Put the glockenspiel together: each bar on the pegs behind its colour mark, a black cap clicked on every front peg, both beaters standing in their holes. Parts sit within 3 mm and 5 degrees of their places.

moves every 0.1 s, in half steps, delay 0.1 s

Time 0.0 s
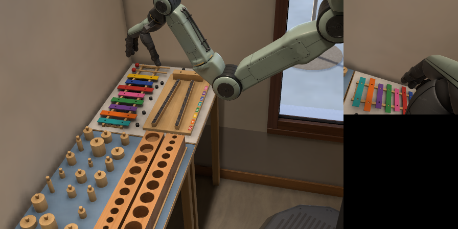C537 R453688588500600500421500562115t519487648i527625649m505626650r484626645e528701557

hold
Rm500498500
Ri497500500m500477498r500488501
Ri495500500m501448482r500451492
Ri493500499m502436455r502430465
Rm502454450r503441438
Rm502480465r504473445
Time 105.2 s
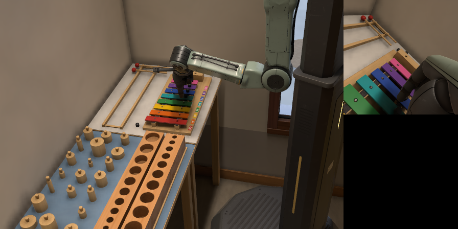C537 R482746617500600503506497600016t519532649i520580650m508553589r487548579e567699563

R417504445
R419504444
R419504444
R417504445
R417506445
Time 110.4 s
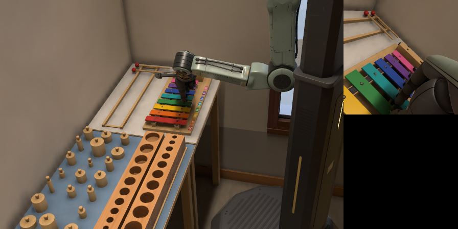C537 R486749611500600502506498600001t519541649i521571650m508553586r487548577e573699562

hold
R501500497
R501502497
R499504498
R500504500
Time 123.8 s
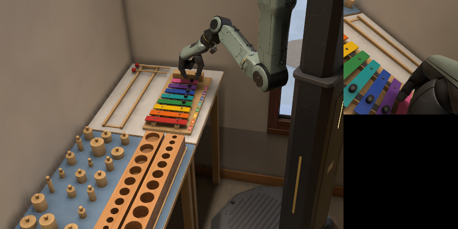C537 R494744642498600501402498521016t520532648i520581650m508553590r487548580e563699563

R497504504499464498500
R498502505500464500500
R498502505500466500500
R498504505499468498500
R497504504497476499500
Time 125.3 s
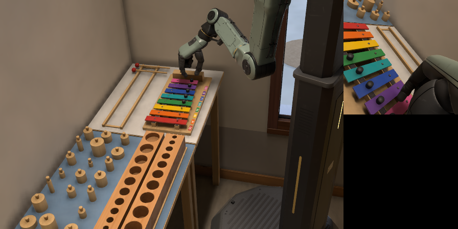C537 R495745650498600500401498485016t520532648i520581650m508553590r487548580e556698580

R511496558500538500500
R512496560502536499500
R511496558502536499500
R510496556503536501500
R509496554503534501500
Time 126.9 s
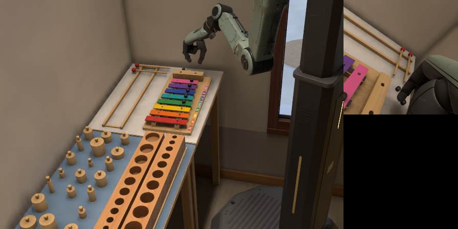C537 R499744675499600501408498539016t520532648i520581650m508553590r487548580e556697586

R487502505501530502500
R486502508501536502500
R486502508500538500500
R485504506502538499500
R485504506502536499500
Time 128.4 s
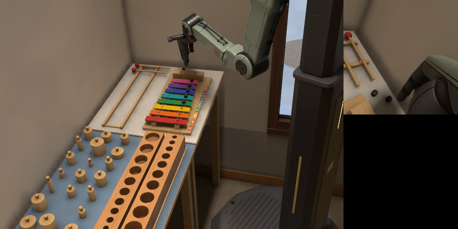C537 R488746680500600501483499599016t520532648i520581650m508553590r487548580e549697582

R486502508500536500500
R483502507500536500500
R485502506500536500500
R486502508500538500500
R486504508500538500500
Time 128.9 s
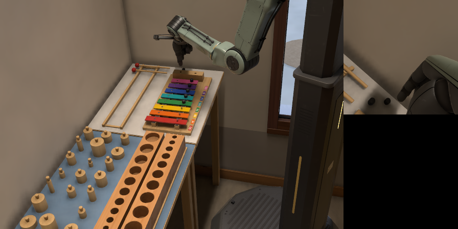C537 R484747682500600502519498598016t520532648i520581650m508553590r487548580e541695587

R485504506500536500500
R483506507500536500500
R486508508499536498500
R486510508499536498500
R486514508500536500500
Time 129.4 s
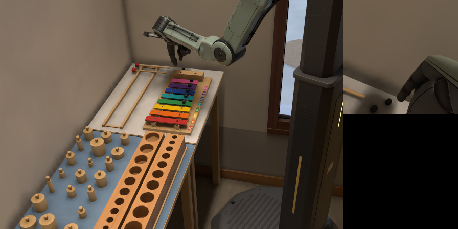C537 R480748684501600502552498585016t520532648i520581650m508553590r487548580e529689595

R486524508498536501500
R485530506500532500500
R490534503500520500500
R498534501500510500500
R502520499
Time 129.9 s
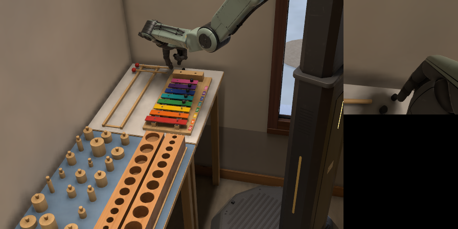C537 R476755686502600502575498566016t520532648i520581650m508553590r487548580e517680605

R500506500
hold
hold
R497508511t500501500i500499500
R494518519t500504500i501495500
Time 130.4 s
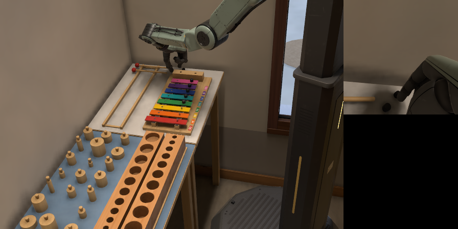C537 R476758686502600502576498565016t520532648i520581650m508553590r487548580e516679606

R497522515i500497499m500500499r500500499
R498522505t500500501i500499500r500500499
R500516500t500502500i500499500r500500501
R500508500t500503499i500497500r500500499
Rt500502500i499500500m500500501r500500501
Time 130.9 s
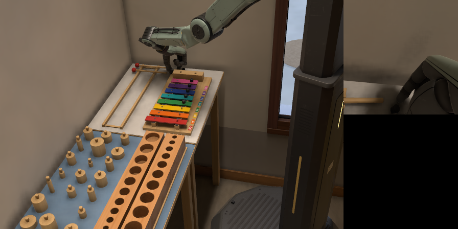C537 R475763688502600502576498565012t520534649i521577650m508553589r487548579e512674610

Rt500501500i500499500
Rt500505499i501496499m500500499r500500499
Rt500501500i500499500m500499500r500500499
Rt500499500i500501500r500501500
Rt500501501i500500501m500500501r500500501
Rt500503501i500497501
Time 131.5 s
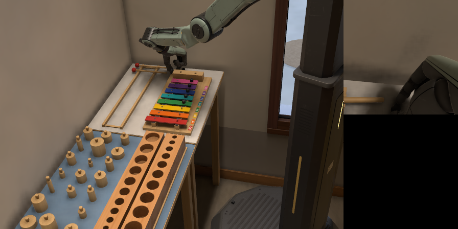C537 R475764689502600502576498565006t520538648i521575650m508552590r487548579e512673611

Rt500504500
Rt499504500i500495500
Rt500504499m500500498r500500499
Ri500497499m500500497r500500497
Rt501504499i501497499m500500497
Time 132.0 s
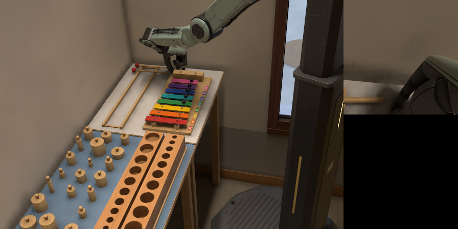C537 R475764689502600502576498565001t519542649i521571651m508553590r487548580e512673611

R500498500m500500498
R500494500m500500498r500500499
R502490499
R502480499
R500470500
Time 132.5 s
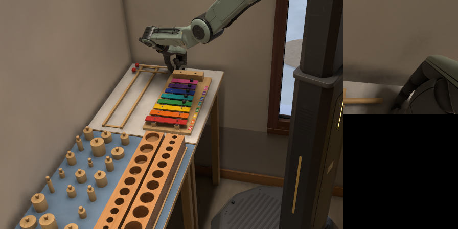C537 R475762689501600502576498565001t520542649i522571651m508553586r487548577e513674610

R499454494500498500500
R500442484500496500500
R503438476500494500500
R505456454499488498500
R506480428499480498500
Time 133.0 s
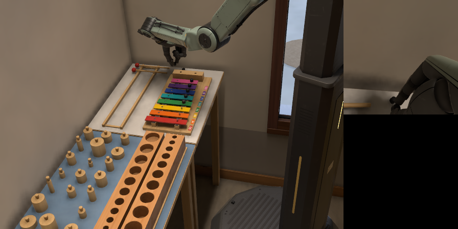C537 R476749686501600502574498567001t520542649i522571651m508553585r487548577e519681604

R508494411500476500500
R509498399500474500500
R510500394499472498500
R511502391497472499500
R511502391498472501500
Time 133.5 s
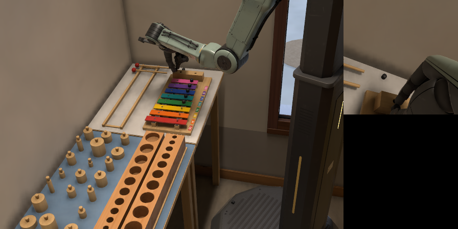C537 R478746665501600502559497580001t520542649i522571651m508553585r487548577e534694584

R509502392500472500500
R508502390499472498500
R508502390497472499500
R509502392497472499500
R511502391498470501500
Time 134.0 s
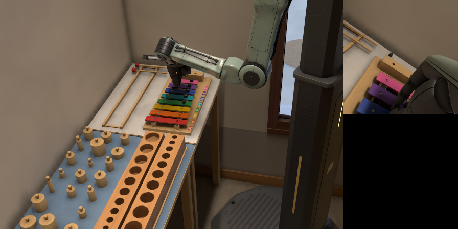C537 R481746632501600503534497594001t520542649i522571651m508553585r487548577e553699568

R509502392498470501500
R510502394497472499500
R509508413497478499500
R504520445497486499500
R500522475
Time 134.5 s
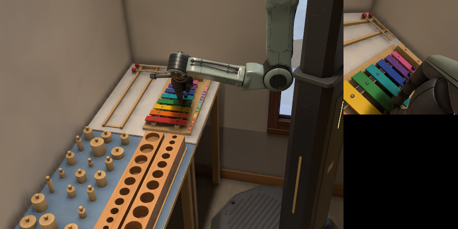C537 R484746604500600503509497600001t520542649i522571651m508553585r487548577e570699564

R500514491
R499504498498498501500
hold
hold
R500504500
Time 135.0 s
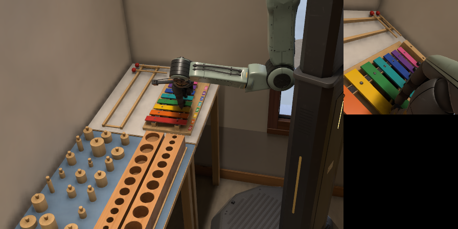C537 R484749601500600502506498600001t520542649i522571651m508553585r487548577e572699564

R499508498
R499510498
R500510500
R500506500
hold
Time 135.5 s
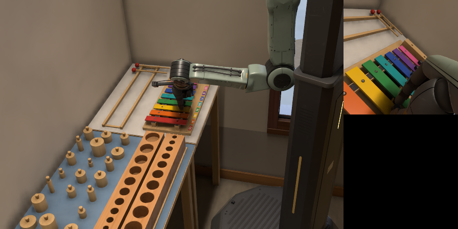C537 R484751601500600502506498600001t520542649i522571651m508553585r487548577e572699564

R500500500
hold
Ri500497499r500500499
R500502500t500501500i500499500
Rt500499500i500501500r500500501
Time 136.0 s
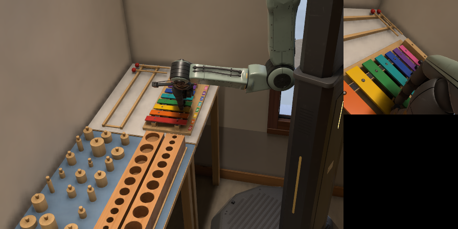C537 R484752601500600502506498600001t520542649i522571651m508553585r487548576e572699564

R500504500r500500501
Rt500499500i500501500
R500502500t500499500i500501500
Rt500498500i500502500
Rt500495500i499505500m500500501
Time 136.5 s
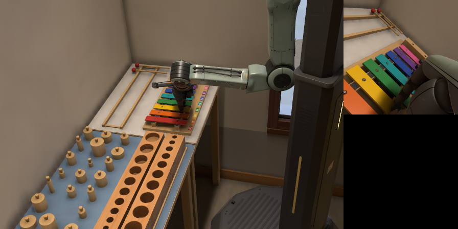C537 R484753601500600502506498600003t520540649i522573651m508553585r487548577e572699564

R500496500t500492500i499508500m500500502r500500502
R501484502t500493500m500500503
R501470502r500500502
R500468530500510500500m500500502
R502476570500522500500r500500501
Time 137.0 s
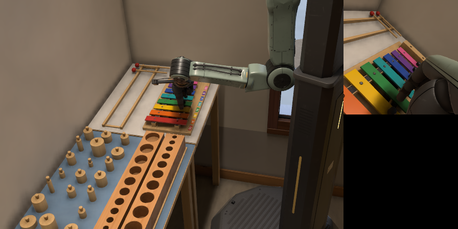C537 R484748602500600502507498600016t519532649i521581651m508553588r487548579e572699564

R500488596500528500500
R501498606500532500500
R502502608500534500500
R502502608502534499500
R501502609502534499500
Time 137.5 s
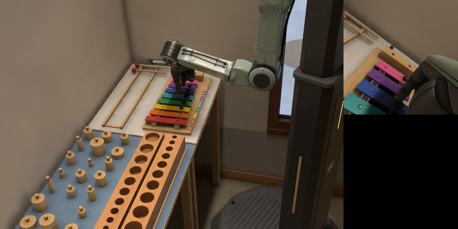C537 R484746628500600501535499594016t519532649i521581651m508553589r487548580e559699566

R501504609502534499500
R501504609504534498500
R503502610504534498500
R503502610503532501500
R502502608503532501500
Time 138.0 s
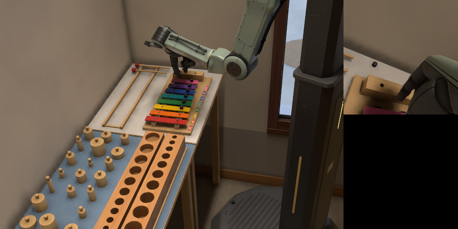C537 R485747659501600501562499578016t519532649i521581651m508553589r487548580e540696580

R500502605502532499500
R500502600502530499500
R500510587502526499500
R499524564503520501500
R499536548501516502500
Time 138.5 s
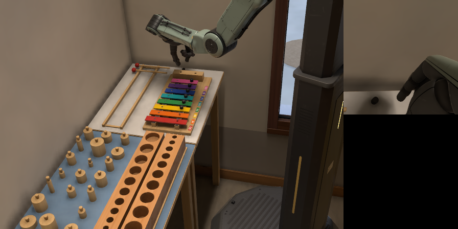C537 R485749685502600501581498558016t519532649i521581651m508553589r487548580e524684602

R502540529
R501536511
R500526500502500499500
hold
hold
